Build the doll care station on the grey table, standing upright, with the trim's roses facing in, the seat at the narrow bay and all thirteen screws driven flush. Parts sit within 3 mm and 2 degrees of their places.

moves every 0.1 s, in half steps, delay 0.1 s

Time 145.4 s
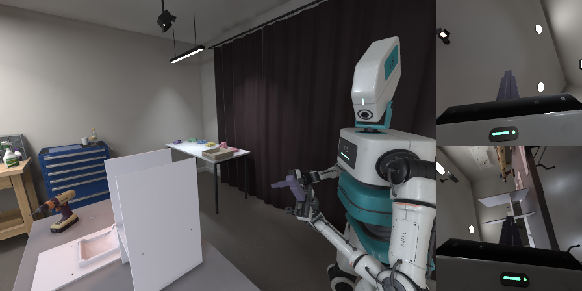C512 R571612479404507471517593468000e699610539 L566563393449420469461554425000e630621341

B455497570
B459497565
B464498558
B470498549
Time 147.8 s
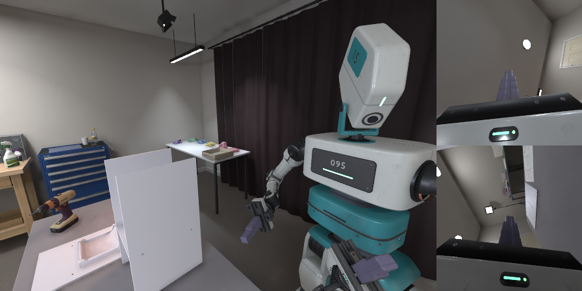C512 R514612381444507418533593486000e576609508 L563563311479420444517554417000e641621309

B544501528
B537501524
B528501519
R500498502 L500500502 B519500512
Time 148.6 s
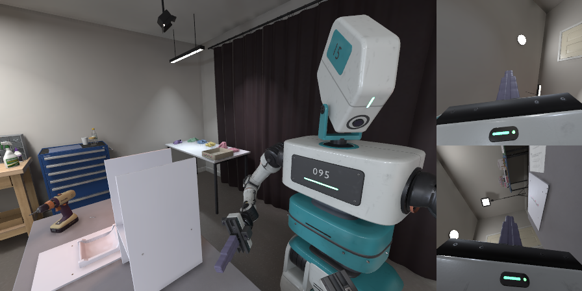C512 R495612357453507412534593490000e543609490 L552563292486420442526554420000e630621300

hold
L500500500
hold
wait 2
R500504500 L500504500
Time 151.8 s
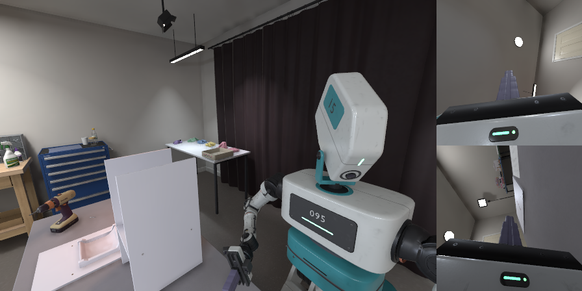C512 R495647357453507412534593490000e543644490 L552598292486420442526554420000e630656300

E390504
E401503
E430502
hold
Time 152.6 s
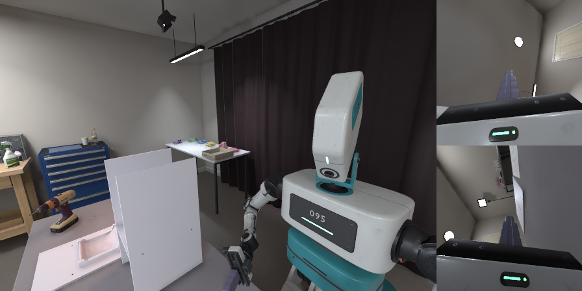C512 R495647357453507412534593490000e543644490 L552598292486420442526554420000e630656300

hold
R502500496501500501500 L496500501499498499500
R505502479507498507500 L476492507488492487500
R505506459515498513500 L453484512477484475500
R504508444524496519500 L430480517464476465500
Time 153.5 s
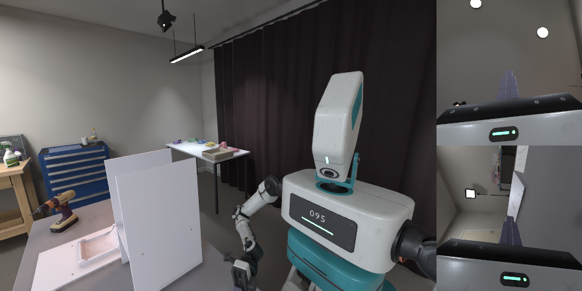C512 R497649339454518413513598514000e525647475 L530593298466411469561505421000e624654295

R492510428531494526500 L405514502452460455500
R487510429531494526500 L408520494450460456500
R483512430529494525500 L410526484450460456500e488478473
R477512433529494525500 L413534475451460458500
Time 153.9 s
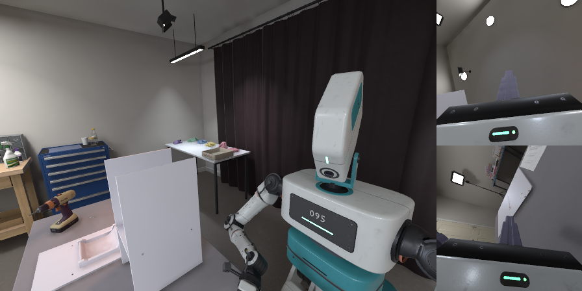C512 R494652321453530417491592538000e512647450 L507597296441420489575452455000e620649288

R469510436529494525500 L416540467450460459500
R460510441529494525500 L419546456449460458500
R453512445529494525500 L425552447450460456500
R445512451529494525500 L432556438450460456500
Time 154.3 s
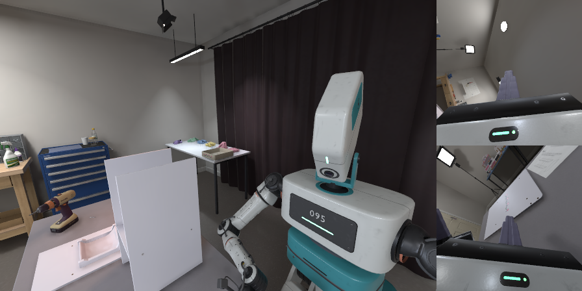C512 R487654310450537422474580555000e506642437 L491605289424435495565424495000e618646285

R439512456529494525500 L438558429451462458500e492488488
R433512465528494523500 L451556428456468459500
R430510470526494522500 L463552433463472464500
R437508480522496520500 L474540444471478472500
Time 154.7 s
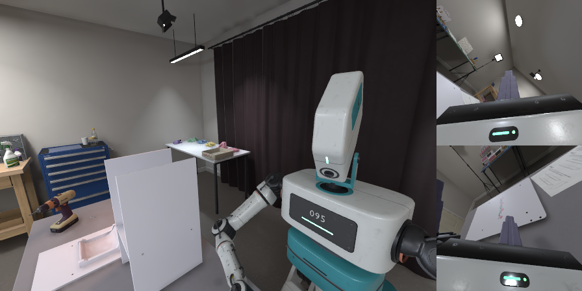C512 R471657300445545429457557570000e499630422 L478618272408461491532415542000e615644283

R449506488517496515500 L482530461479484478500
R472504494510498507500 L491516479489492488500
R490502498
R500500500
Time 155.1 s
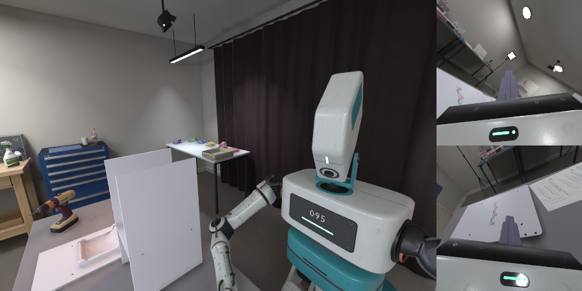C512 R464658298443546432452548573000e498627419 L476622267406469488520417553000e614644284

hold
hold
hold
R470504495508498509500 L493520481486494486500
R439508494517496517500 L485542459472490471500
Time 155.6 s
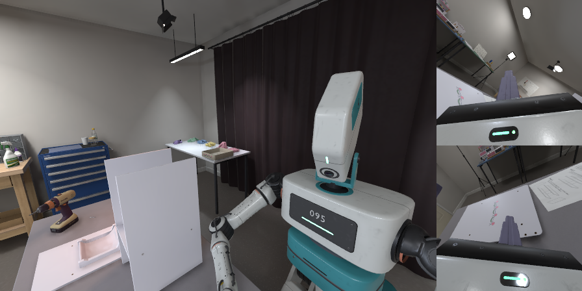C512 R463658298443546432451547573000e498627419 L475623266405470488519418553000e614644284

R424510495521496519500 L486562428461484460500
R421510498521496519500 L494572401456476451500
R419506502521496519500 L510572377457470447500
R422508505521496519500 L527574363460468444500
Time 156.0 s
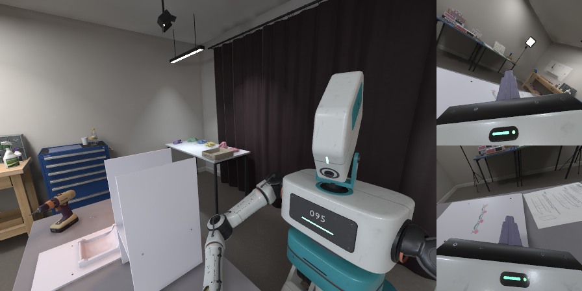C512 R447660297438547438443528578000e496621414 L473637249402497478485437576000e612643283

R428506508519496517500 L544576364463470441500
R436506508517496515500 L557576374466476438500
R445504509514498512500 L562568394472482441500
R455504507512498510500 L561560414479488446500
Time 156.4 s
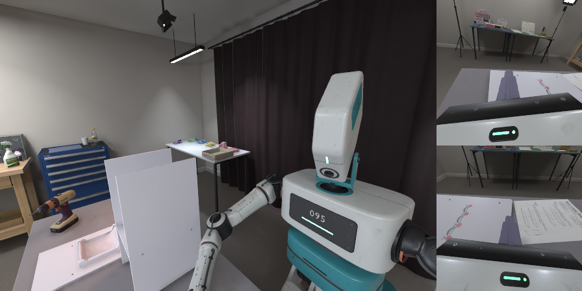C512 R430662298433548443439508579000e496615408 L485654218417533454447479582000e610638278

R462502506510498510500 L552548436485492456500
R469502505507498507500 L541532456492494469500e502468476
R483502502 L522516476496498484500
hold
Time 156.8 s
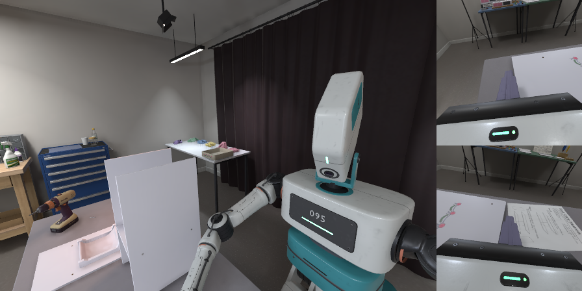C512 R423662299432548445437501578000e497613405 L494662207429547448440499580000e610632274

L500502503501500499500
hold
L499500501500500500500
hold
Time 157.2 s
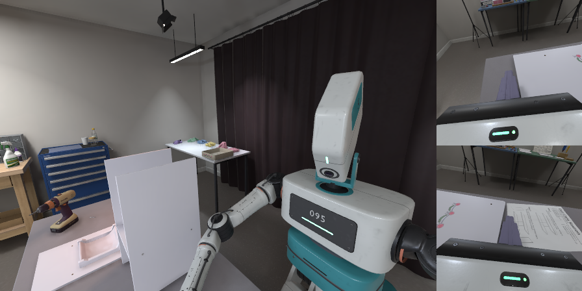C512 R423662299432548445437501578000e497613405 L494662207430548448441500580000e611631273

hold
R500518497501502501500 L496518501
R500534494 L491534503
R503538492 L491540503
R503532494 L493532501
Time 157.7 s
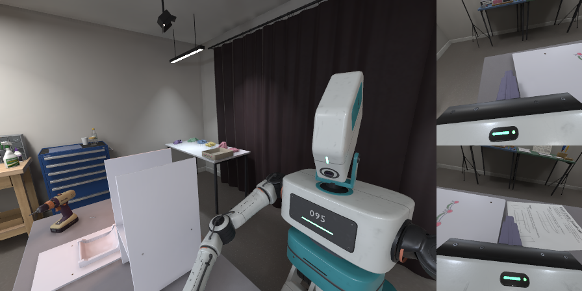C512 R423667299431548446438500578000e500616401 L493667207429548448441500580000e609633275

R504526493 L493526504
R504522496501500499500 L496520504
L498512504
R500504500 L500504500
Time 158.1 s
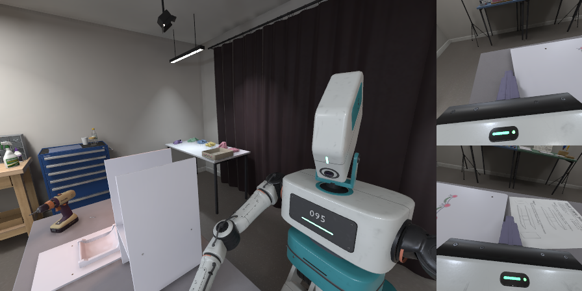C512 R424672298431548446438500578000e502617399 L492672208429548448441500580000e607634276

L500504500
hold
R501506499 L501506501
R503506494 L497506506
R507506490 L494506511
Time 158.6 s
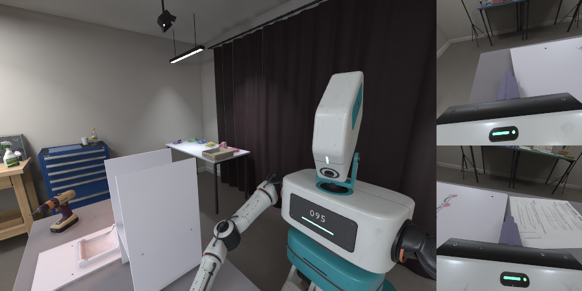C512 R424672298431548446438499578000e503617398 L492672208429548448441500580000e607634276

R510506485 L491506514
R513506482 L488506514
R515506481 L486504514501502499500
R515506481 L483504519
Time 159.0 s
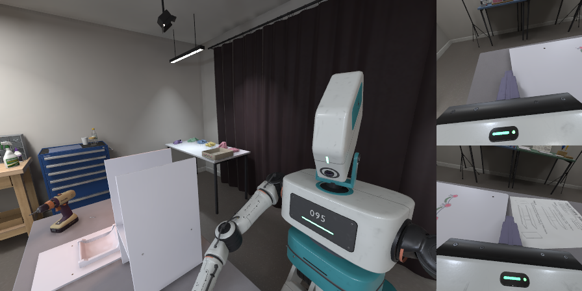C512 R425672296430548447439499579000e504617396 L492672209430548447440500580000e607635277

R518506475 L480504522
R522506471 L477504528
R525506465 L474504531
R528502462 L469502535
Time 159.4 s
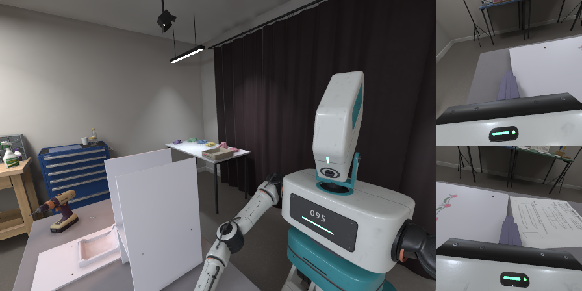C512 R425672296429548449441497580000e506617394 L491672210432548445438502579000e606635278

R532492458 L467490537
R535476456 L465476542
R541462453 L464462543
R545452449 L465450542
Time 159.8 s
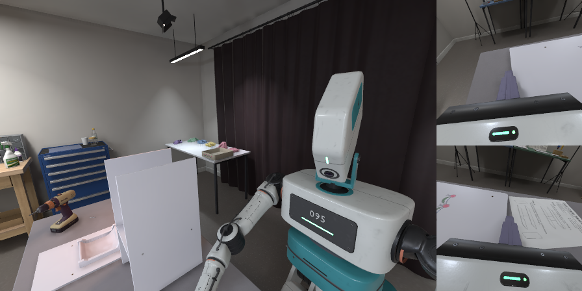C512 R424671296428549451442496582000e506616393 L491671210433550444438504578000e605635278

R546452447 L464450543
R548454446 L462458544
R549466445 L462468544
L462478544
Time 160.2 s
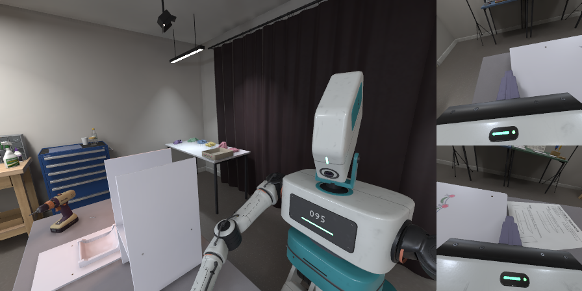C512 R424664296427549453443495582000e503613395 L491664211434550443437505577000e605633276

hold
hold
R549482447 L462484544
R549476447e503494497 L462478544e496496504
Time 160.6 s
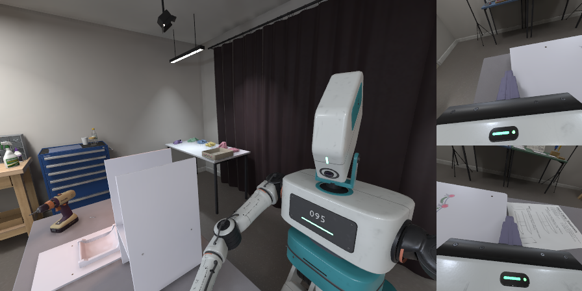C512 R424664296427549453444495582000e503613395 L491663211435550443437505577000e605633276

R549466447e504480496 L464466546e496484504
R551452446e504466493 L464452546e496470504
R549440445e503458494 L462440544e494460503
R549430445e500454497 L462432544e494456500
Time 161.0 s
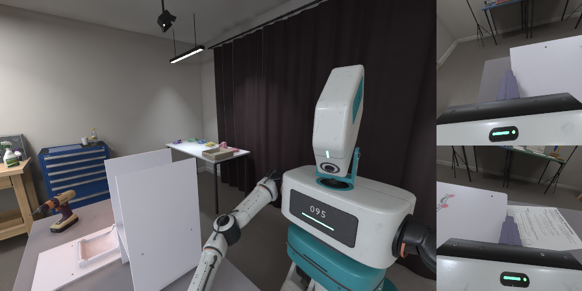C512 R424657296427549453444495582000e503606395 L491657211435550443437505577000e605627276

R551436446e500456497 L462436544e496458501
R551440446e502456496 L464442546e496460501
R551448446e504460493 L464450546e496462504
R549444445e506458494 L462446544e496462504
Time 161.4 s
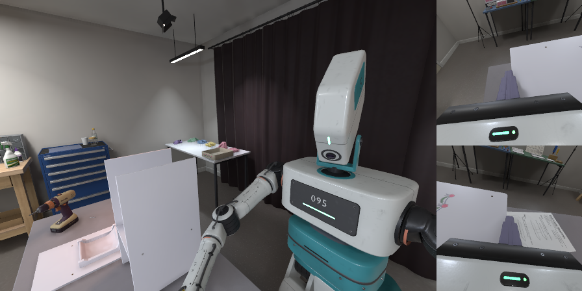C512 R424647296427549453444495582000e502599396 L491647211434550443437505577000e605619275

R551444446e503460494 L462446544e494462503
R551446446e504462496 L464448546e496464504
R551448446e506462494 L465450544e496464504
R551448446e504460493 L465448544e496462504
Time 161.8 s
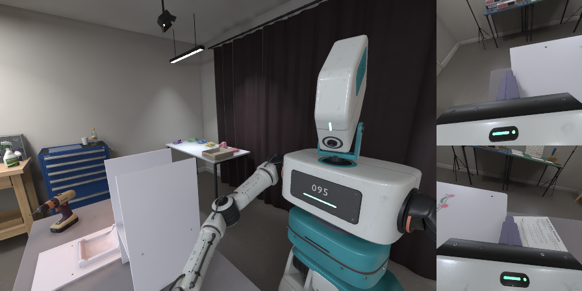C512 R424638296427549453444495582000e502588396 L490638211434550443437505577000e605608276

R551444446e504458493 L464444543e494460503
R549444445e504458493 L462446544e494460503
R549450445e506462492 L464454546e496464504
R551464446e509472492 L465468544e496474507
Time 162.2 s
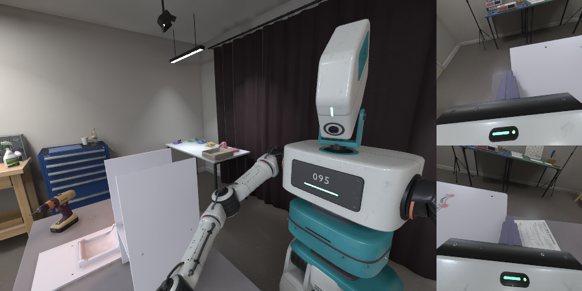C512 R424629296427549453444495582000e502579395 L490629211434550443437505577000e605600276

hold
hold
L462486544
hold
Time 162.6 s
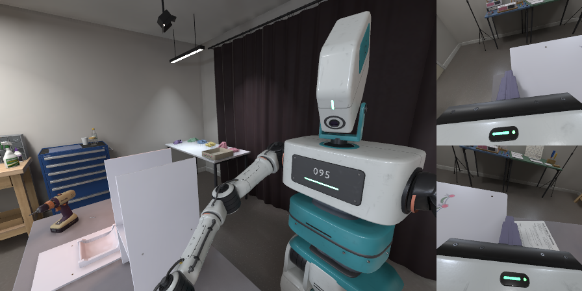C512 R424629296427549453443495582000e503578395 L491629211435550443437505577000e605598276

hold
hold
R549474445 L464474546
R551444443 L462444547
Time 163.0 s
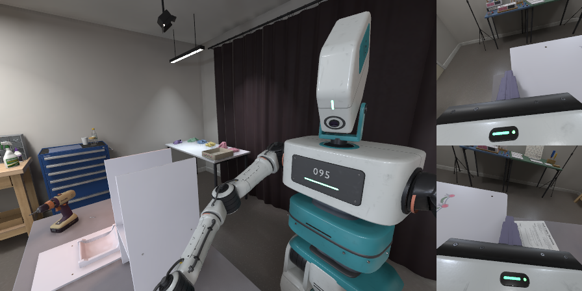C512 R424629296427549453444495582000e503578395 L491628211435550443437505577000e605598276

R552412445 L461414549
R555394445 L462398550
R555392445 L461394551
R555392442 L462394550
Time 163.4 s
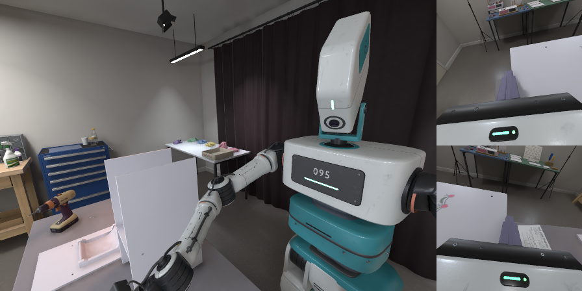C512 R424613296426549453444494583000e499572398 L491613211435550443436505577000e605594273

R556390443 L463394552
R555390445 L463394552
R555390448 L462392553
R555392448 L462394553
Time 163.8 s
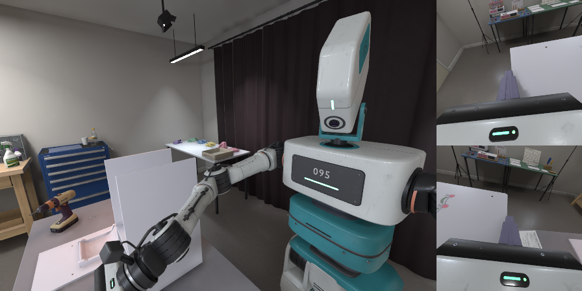C512 R424593296427549453444495583000e496563400 L491593211435550442436505576000e603586269

R556390446 L462394553
R556390446 L463394552
R558390448 L463394552
R558392450489484497500 L463396554
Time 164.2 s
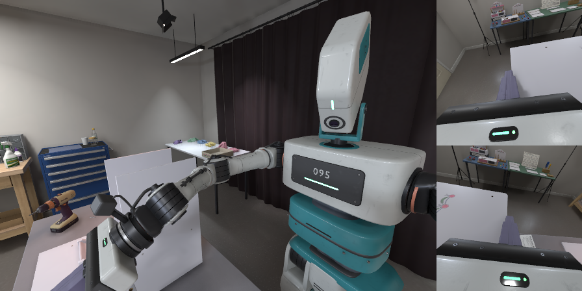C512 R425571296427549453444495583000e496551399 L491571211436550442435505576000e598574266

R556392455 L462396559
R556392463 L463396566
R556394472 L462398573504518510500
R560402484489484497500 L464402584
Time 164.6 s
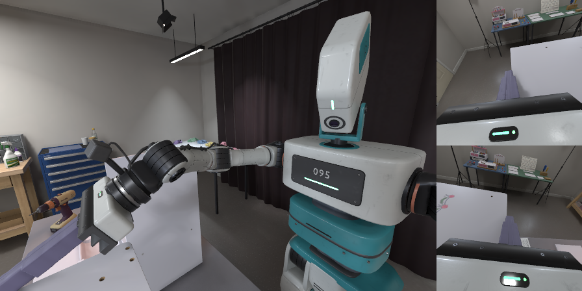C512 R425554299426549454444495583000e497543399 L491553213435550442435504576000e594566266

R562408499489486497500 L465408594504518510500
R559416513 L464418607504520510500
R559424527492486497500 L463430615505522509500
R557442537492486497500 L467444625
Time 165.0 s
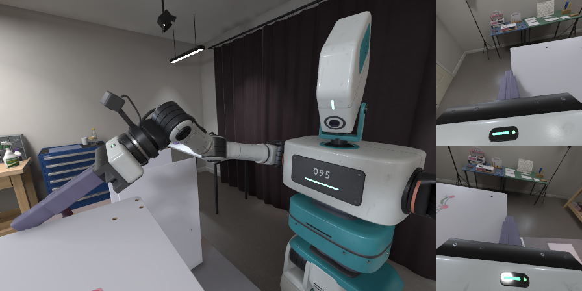C512 R427537310425549455446496584000e494536406 L491537223434550444437504578000e590557267

R556452544492486497500 L469454629504520507500
R557466551492488497500 L469466632504522507500
R555476555492488497500 L470478634505522509500
R554484556492488497500 L470488634505522509500
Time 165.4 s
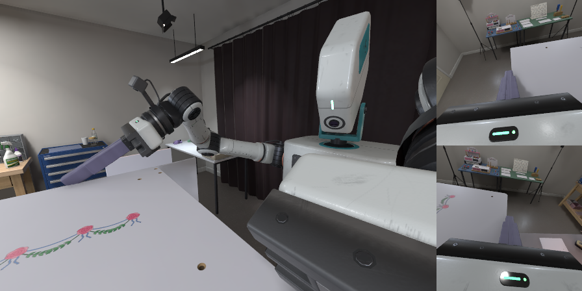C512 R430531330424549457448496586000e488535422 L491531240432550446440504580000e587553268

R551490559492490497500 L473490634504520507500
R550490561494490497500 L476492634504520507500
R548490562494490497500 L477494632506522506500
R547492560494490497500 L480492633
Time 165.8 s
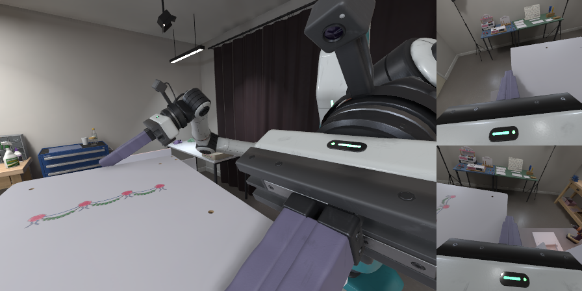C512 R433530354423549459452496588000e486538445 L490530262429550450444503583000e582553271

R541492558494490497500 L479492625504520504500
R536492546 L480492613
R533494526493488498500 L484494593504518507500
R530496499 L486494563
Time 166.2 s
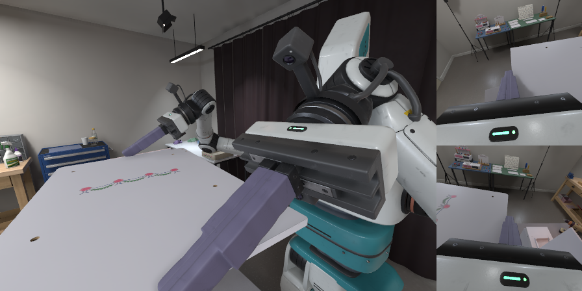C512 R435530370422549461453497588000e487540457 L490530276428550452446503584000e577552274

hold
hold
hold
hold
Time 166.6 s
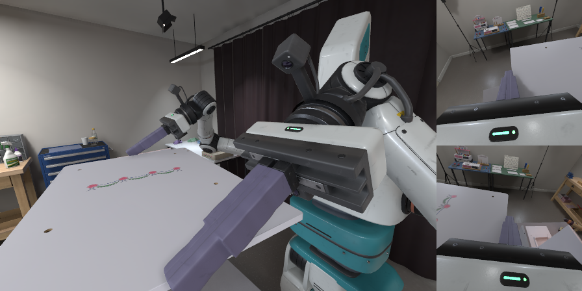C512 R435530373422549461453497588000e488541460 L490531278427550454448502585000e576552275

L486492538
R528490465 L485492539
R528492462 L484492541
R529492461 L482490542
hold
R529492461 L482492545
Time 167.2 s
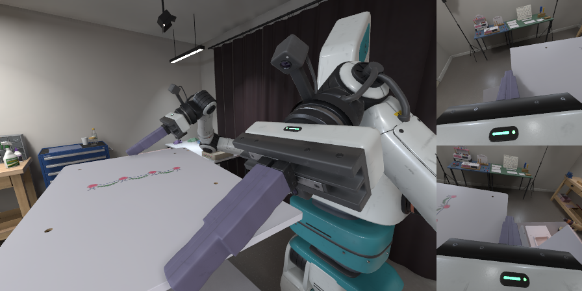C512 R435530373422549461454497589000e488541460 L490531278427550453447502585000e576552275

R531492460
hold
hold
R532492461 L483490543 B499500499
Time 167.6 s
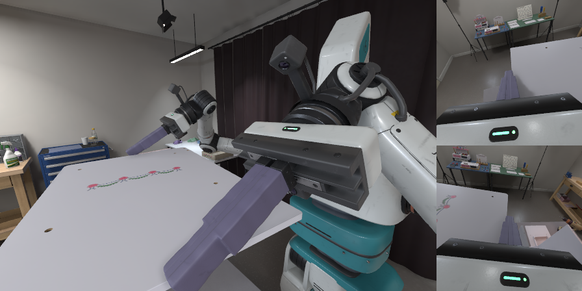C512 R435530373422549462454497589000e487541460 L490531279428550453447503584000e576552275

B496500494
B490500487
B483500478
R531490463493486499500 L484488549 B477501470
